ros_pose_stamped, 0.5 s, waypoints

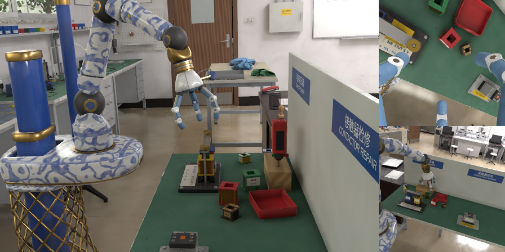R 475 -201 254, 26 -13 -96, 6 -99 15, 103, tips 0 -60 147, 51 30 147, -51 30 147. Base. Camera 575 -1365 545, -11 96 -26, 99 10 -4
pose: {position: {x: 0.4749, y: -0.2015, z: 0.2542}, orientation: {x: 0.988, y: 0.041, z: 0.129, w: 0.072}}
gripper: {position: 0.1030}
thumb: {thumb_x: 0.0000, thumb_y: -0.0596, thumb_z: 0.1468}
index: {index_x: 0.0515, index_y: 0.0300, index_z: 0.1468}
middle: {middle_x: -0.0515, middle_y: 0.0296, middle_z: 0.1470}
base: {forward: 0.0000, left: 0.0000, turn_left: 0.000}

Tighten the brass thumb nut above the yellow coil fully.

pose: {position: {x: 0.4819, y: -0.1574, z: 0.1915}, orientation: {x: 0.992, y: 0.117, z: 0.032, w: 0.019}}
gripper: {position: 0.0694}
thumb: {thumb_x: 0.0000, thumb_y: -0.0456, thumb_z: 0.1468}
index: {index_x: 0.0344, index_y: 0.0194, index_z: 0.1467}
middle: {middle_x: -0.0346, middle_y: 0.0198, middle_z: 0.1470}
